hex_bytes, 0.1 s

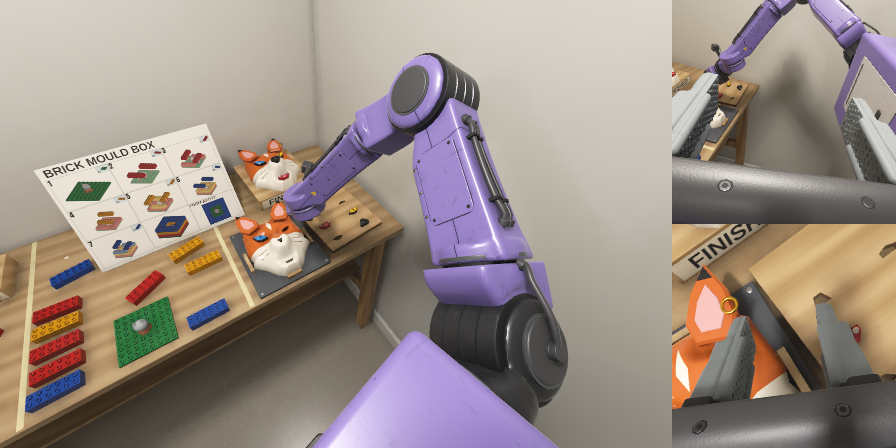R -91 584 598, -11 73 67, 99 0 16, 48. L -381 193 -61, 71 7 70, 70 1 -71, 94. Base. Head -45 48. Camera 700, 0 74 67, 100 0 0

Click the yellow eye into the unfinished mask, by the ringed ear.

8318C585475A8378B47DE800800800800800800000800800800800800
